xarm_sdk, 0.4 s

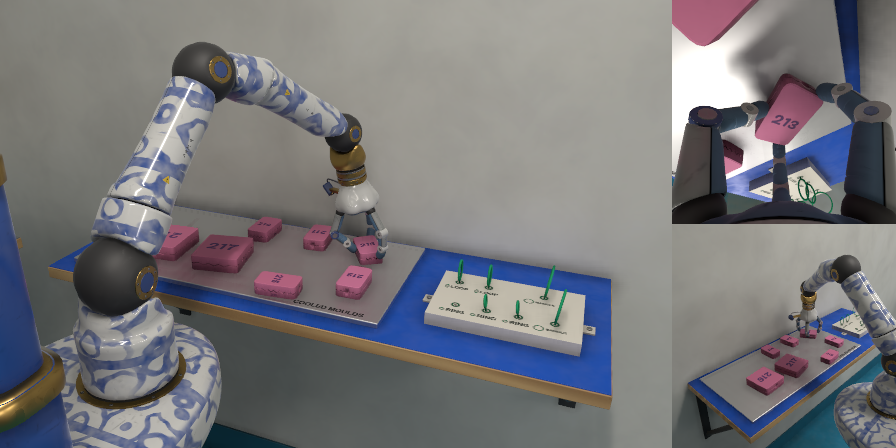R 580 -188 26, 11 -17 -98, 52 -83 20, 69, tips 0 -27 141, 47 19 146, -46 18 146. Base. Camera -530 -577 584, 85 35 -40, 38 -92 0
arm.set_servo_cartesian([579.6, -188.4, 25.8, 168.3, 0.2, 32.2])
arm.set_gripper_position(413)
arm.move_thumb(0.0, -26.9, 141.3)
arm.move_index(47.4, 19.5, 146.2)
arm.move_middle(-46.0, 18.1, 146.2)
base.move(0.0, 0.0, 0.0)

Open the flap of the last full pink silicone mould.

arm.set_servo_cartesian([580.6, -189.6, 29.3, 164.4, 0.4, 32.2])
arm.set_gripper_position(323)
arm.move_thumb(0.0, -18.9, 139.1)
arm.move_index(12.0, 8.2, 137.3)
arm.move_middle(-11.2, 7.9, 137.1)
base.move(0.0, -0.1, 0.0)
